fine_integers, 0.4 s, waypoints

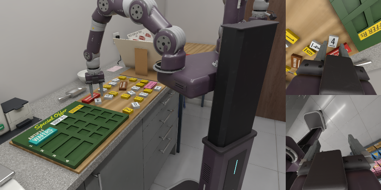R 97 -432 1223, 0 0 -100, 0 -100 0, 94. L 433 381 977, 0 0 -100, 28 96 0, 41. Base. Camera -610 730 1493, 76 -47 -44, -53 -85 -2
9665,-43155,122274,31414,-77,44,9400,43276,38073,97678,-4472,-31083,62,4104,0,0,0

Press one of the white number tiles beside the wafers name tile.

9567,-43034,122321,31420,-77,52,9400,43517,37781,97268,-4465,-31146,108,4104,77,-38,-4
